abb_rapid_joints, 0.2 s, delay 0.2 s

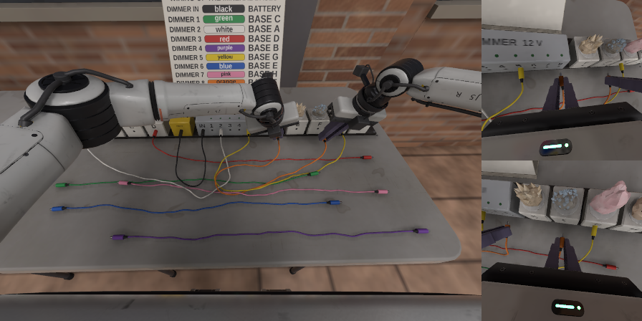R joints 94 51 -107 87 -89 57 35, 585 -278 61, 29 17 -94, 3 -99 -16, 11. L joints 85 1 -100 71 -116 56 87, 589 -120 64, 45 -28 -85, 2 -94 33, 11. Torso joints 285. Base. Head 0 53. Camera 144 0 506, 61 0 -79, 0 -100 0
T_ROB_R: MoveAbsJ [93.6,51.1,-107.0,86.6,-88.9,56.5,35.3], vmax, fine, tool0;
T_ROB_R: g_MoveTo 11.0;
T_ROB_L: MoveAbsJ [85.0,0.7,-99.6,71.5,-115.9,55.9,86.8], vmax, fine, tool0;
T_ROB_L: g_MoveTo 10.9;
Set_torso [284.5];
Set_base [0.0,0.0,0.0];
Set_head [0.1,52.6];

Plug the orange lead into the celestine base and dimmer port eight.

T_ROB_R: MoveAbsJ [91.0,46.5,-105.5,77.5,-85.9,56.0,30.0], vmax, fine, tool0;
T_ROB_R: g_MoveTo 0.0;
T_ROB_L: MoveAbsJ [83.5,-0.9,-99.4,65.6,-114.6,53.9,82.5], vmax, fine, tool0;
T_ROB_L: g_MoveTo 0.0;
Set_base [0.1,0.0,0.0];
Set_head [0.2,52.6];
